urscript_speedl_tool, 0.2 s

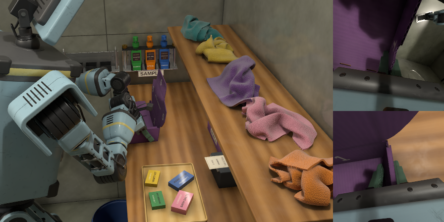R -62 917 1339, 52 85 11, 24 -2 -97, 26. L -187 922 1453, 0 100 0, -97 0 -25, 4. Base. Camera 937, 0 51 86, 100 -1 0

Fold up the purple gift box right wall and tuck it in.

speedl(in_tool([-0.002, 0.000, -0.001, -0.02, -0.02, 0.02]), a=5) # right
rq_move(217) # right
speedl(in_tool([0.000, 0.000, 0.000, 0.00, 0.00, 0.00]), a=5) # left
rq_move(255) # left
set_base([0.000, 0.000, 0.00])
